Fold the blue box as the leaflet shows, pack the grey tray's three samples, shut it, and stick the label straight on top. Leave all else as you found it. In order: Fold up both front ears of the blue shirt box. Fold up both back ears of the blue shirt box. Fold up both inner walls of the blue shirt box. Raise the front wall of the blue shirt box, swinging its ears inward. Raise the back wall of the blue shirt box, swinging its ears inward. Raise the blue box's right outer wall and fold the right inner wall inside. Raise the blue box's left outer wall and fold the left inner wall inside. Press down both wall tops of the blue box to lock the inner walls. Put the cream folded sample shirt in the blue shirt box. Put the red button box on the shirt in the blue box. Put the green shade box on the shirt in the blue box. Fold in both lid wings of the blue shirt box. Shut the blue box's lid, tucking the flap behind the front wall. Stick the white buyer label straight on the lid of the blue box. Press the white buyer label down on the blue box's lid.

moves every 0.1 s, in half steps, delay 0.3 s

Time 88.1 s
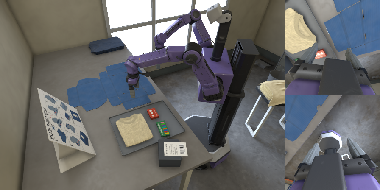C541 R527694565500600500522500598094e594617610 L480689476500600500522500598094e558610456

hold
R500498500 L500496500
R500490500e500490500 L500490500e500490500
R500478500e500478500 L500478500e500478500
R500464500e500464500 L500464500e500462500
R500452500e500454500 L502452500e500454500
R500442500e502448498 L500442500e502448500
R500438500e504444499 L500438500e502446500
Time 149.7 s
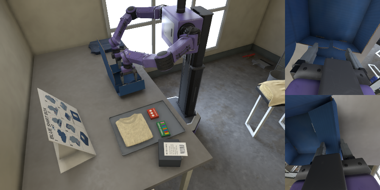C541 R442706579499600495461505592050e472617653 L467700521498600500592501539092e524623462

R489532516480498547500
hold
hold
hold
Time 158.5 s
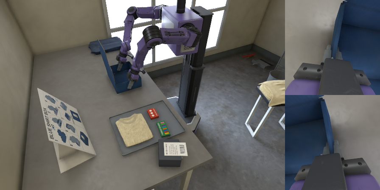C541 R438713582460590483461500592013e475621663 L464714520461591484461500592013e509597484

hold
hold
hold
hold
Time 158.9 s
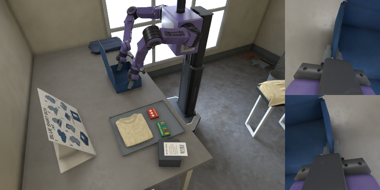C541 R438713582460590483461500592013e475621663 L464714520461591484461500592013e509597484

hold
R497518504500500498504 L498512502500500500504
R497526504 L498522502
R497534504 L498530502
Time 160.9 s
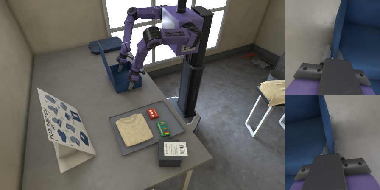C541 R439716582462591484461500592015e474623661 L465716521463592485461499592016e508599484

hold
hold
hold
hold
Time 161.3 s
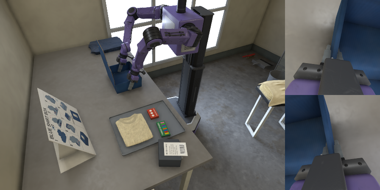C541 R439716582462591484461500592015e474623661 L465716521463592485461499592016e508599484

hold
hold
hold
hold
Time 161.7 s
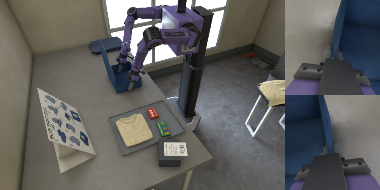C541 R439716582462591484461500592015e474623661 L465716521463592485461499592016e508599485

hold
hold
hold
hold
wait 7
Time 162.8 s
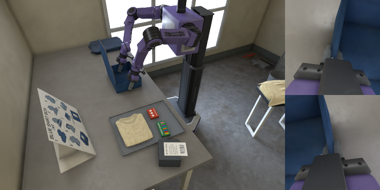C541 R439716582462591484461500592015e474623661 L465716521463592485461499592016e508599485

hold
hold
hold
hold
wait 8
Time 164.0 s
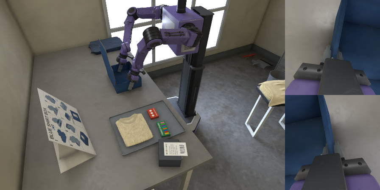C541 R439716582462591484461500592015e474623661 L465716521463592485461499592016e508599485

hold
hold
hold
hold
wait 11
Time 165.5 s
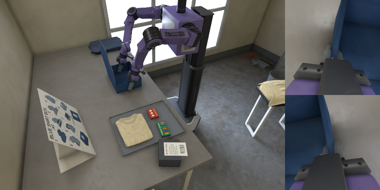C541 R439716582462591484461500592015e474623661 L465716521463592485461499592016e508599485

hold
hold
hold
hold
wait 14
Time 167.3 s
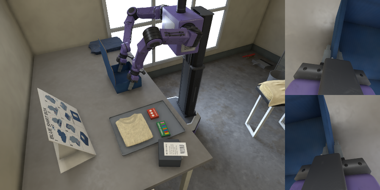C541 R439716582463591484461500592015e474623661 L465716521463592485461499592016e508599485

hold
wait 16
R491518503499500504510 L492518497495500507510
R491506503499500504509 L492506497495500507508
R491490503 L492490497
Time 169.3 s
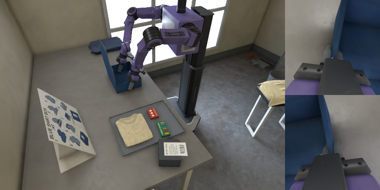C541 R439716582463591484461500592015e474623661 L465716521463592485461499592016e508599485

R492478501 L492478497
R494478501 L494478499
R498484500 L498484500
hold
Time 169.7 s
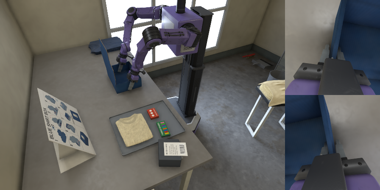C541 R438714583462591484461500592024e475621662 L464714520462591484462500592024e509598484

hold
L500502500500500500500
hold
hold
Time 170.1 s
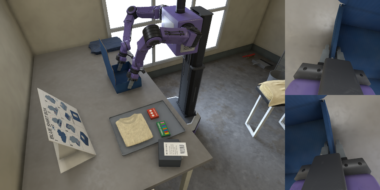C541 R438712583461591484461500592024e475620662 L464713520461590483461500592024e509596484

hold
hold
hold
hold
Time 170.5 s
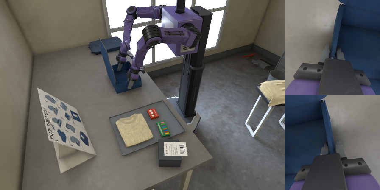C541 R438713583461591484461500592024e475620662 L464713520461590484461500592024e509596484

R500502500
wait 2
R496470501507500485500e497480495 L496470497507500483500
R496438501514500466500e494460485 L496436497514500466500e530452480
R507408505523500445500e490442472 L504408503523498445500e544456456
R527402508527500431500e488444460 L522404512529500434500e542484444
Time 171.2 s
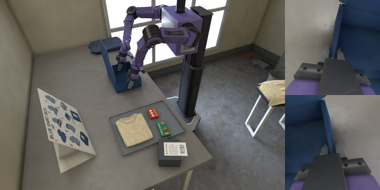C541 R438712583462591485461500592024e475620662 L464712520462591484461500592024e510596484

R531424507523500443500 L526426514525500443500
R520454503514500464500 L518456513518502464500
hold
R500496502501500496500 L503498505
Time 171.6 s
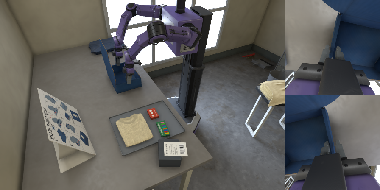C541 R440697584494600498462499592024e473611657 L466697521493600497461501592024e516590477

hold
hold
hold
L500500498
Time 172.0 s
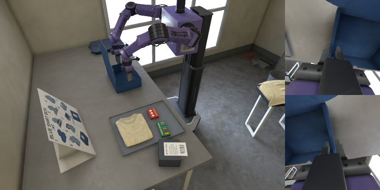C541 R441695584500600500461500592024e473610656 L467695522500600500461500592024e517591476

R502500500 L502500498
hold
hold
R500500498
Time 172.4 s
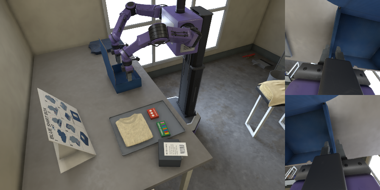C541 R441695584500600500461500592024e473610656 L467695522500600500461500592024e517591476

hold
hold
R493472531 L518482450498500500540
R487446565 L536466401494500499540e566478440
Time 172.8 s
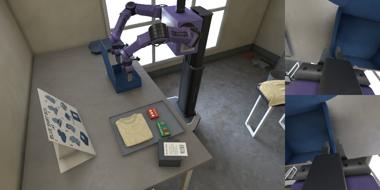C541 R441695584500600500461500592024e473610656 L468695522500600500461500592024e517591476

R479424594 L542462353487500496540e585478425
R477424602 L538472340481500493531e575490437
R471432607 L523486332476500488500e556496454
R464442612 L512496328472500487500e540502468
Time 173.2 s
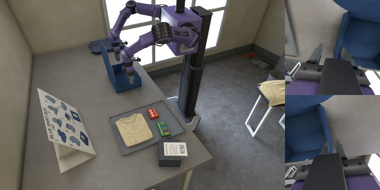C541 R439687594500600500461500592024e476607663 L473691506501600496461504592091e525588468

R459448615 L504508324470500485500e522508479
R462452609 L500518326468500487500e508516487
R473464577 L494532327468500487500e487528496
R485480540 L487544332466500486500e471540503
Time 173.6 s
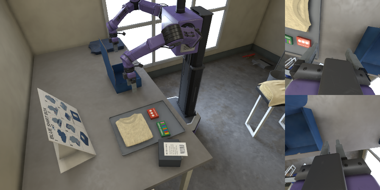C541 R434678610500600500461500592024e483604676 L475690481507598483462518591094e534588461

L481552333466498486500e458550509
L477554342468500487500e455556513
L484538388477500492500
L491518442
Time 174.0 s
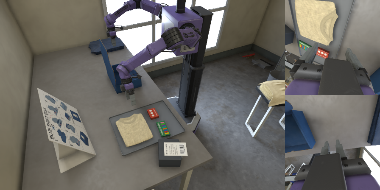C541 R430673620500600500461500592024e487604681 L473698449516592464464540584094e531594461

hold
hold
L500500500
R500502500
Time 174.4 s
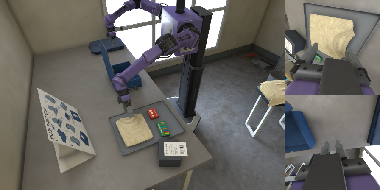C541 R430673620500600500461500592024e486604681 L471701438518588457465547581094e527599462

hold
hold
L498500500
hold
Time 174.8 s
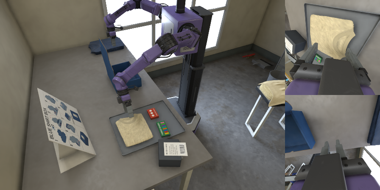C541 R430674620500600500461500592024e486604681 L471701438518588457465547581094e526599462

hold
hold
hold
hold
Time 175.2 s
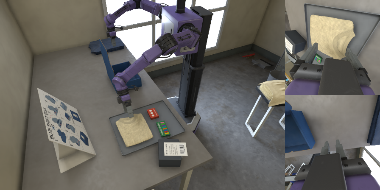C541 R430674620500600500461500592024e486604681 L471701438518588457465547581094e526600462

L498522502
L496540501500500498500
L496550501
L496540501
L497526508
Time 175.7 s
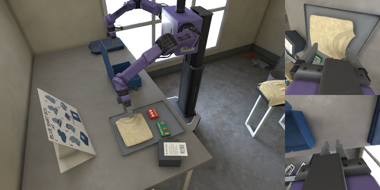C541 R431674620500600500461500592024e486604681 L471704438518588457465547581094e525601463

L496514513
L493516519502500500500
L493520517504498501500
L496526510506498501500
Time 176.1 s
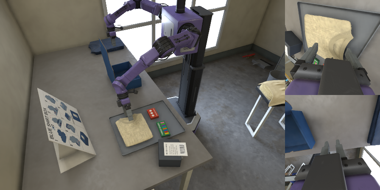C541 R431673620500600500461500592024e486604681 L470708439518588457465547581092e522604464

L500530502508500503500
hold
L503514496502500500500
hold
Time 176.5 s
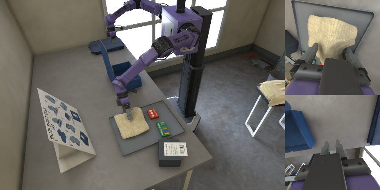C541 R431674621500600500462500592024e487604681 L469711442517590460464543583094e522606465

hold
hold
hold
hold
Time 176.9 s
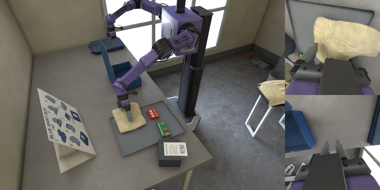C541 R431674620500600500461500592024e486604681 L469713442517591461464542583094e522606464

hold
L502500500
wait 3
L500500500500500500460
L500500500500500500460e505502497
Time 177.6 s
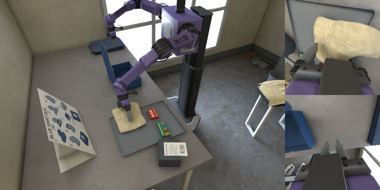C541 R430674620500600500461500592024e486604681 L469713442517591461464542583094e522606464

L500500500500500500460e505502497
L500498500500500500460e505504495
L500498500500500500460e502500498
L500498500500500500490
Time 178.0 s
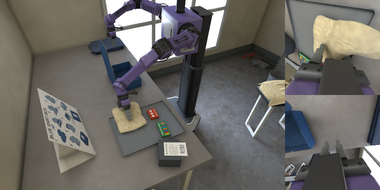C541 R430674620500600500461500592024e486604681 L469713442517591461464542583047e522607464

L500496500500500500490
L500482500500500500490
L500462500
L500434500
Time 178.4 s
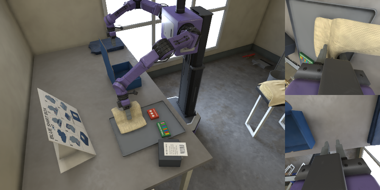C541 R430674620500600500461500592024e486604681 L469713442517591461464542583035e522607464

L502416500e526454488
L502432500
L502462500
L500490500
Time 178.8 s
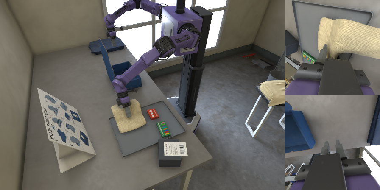C541 R430674620500600500461500592024e486604681 L469702442516591461464542583035e525601463

hold
hold
L500446502
L505394509e535444494
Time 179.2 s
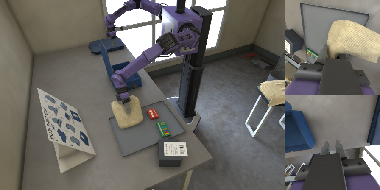C541 R430674620500600500461500592024e486604681 L469699442517591461464542583035e527599462

L519362535e554420495
L539372569e559418499
L554396602500502498500e553422509
L561418623502502498500e544426517
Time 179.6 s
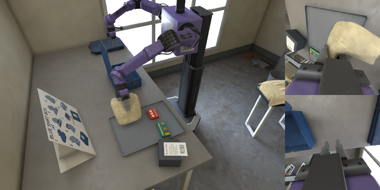C541 R430674620500600500461500592024e486604681 L470686443516591461464542583035e532591461

L548442640e517436533
L530462651e488446549
L503480658e453460567
L482496663e430472580
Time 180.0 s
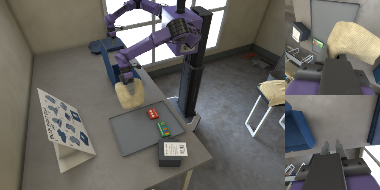C541 R431674620500600500461500592024e486604681 L479670465515591462465541584035e540579463

L465504665e419486590
L455508663502500500500e417496598
L450506660e418506604
L444506659e424514609
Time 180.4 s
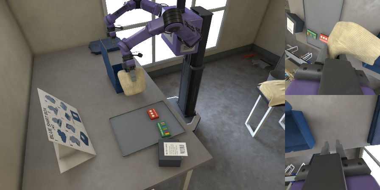C541 R430674620500600500461500592024e486604681 L476669492516591461465542584035e530573476

L440508656e427526614
L439514654500500500500e430538618
L442532645498500500500e434556619
L449558627494500497500e438574618
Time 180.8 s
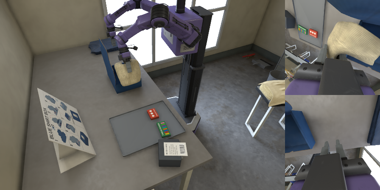C541 R431674620500600500461500592024e486604681 L468670514516591461465542584035e516575494

L468598586488502496500e443594600
L483626544485502495500e452602581
L495620515487502496500e467590555
L499594506490500498500e480570537
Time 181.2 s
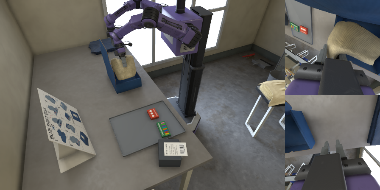C541 R430674620500600500461500592024e486604681 L459678536518589458466545582035e506586514

L498566510496500499500
L496552513
L493544521506500503500
L490540525515500507500
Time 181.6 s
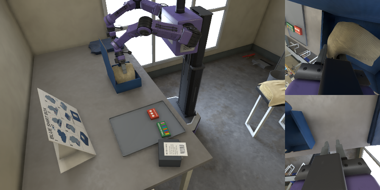C541 R430674620500600500461500592024e486604681 L458695538520585452467552579035e501599521

L494546525536500514500
L493548517559500526500e502480399
L494540509585500536500e517472333
L499532508606500544500
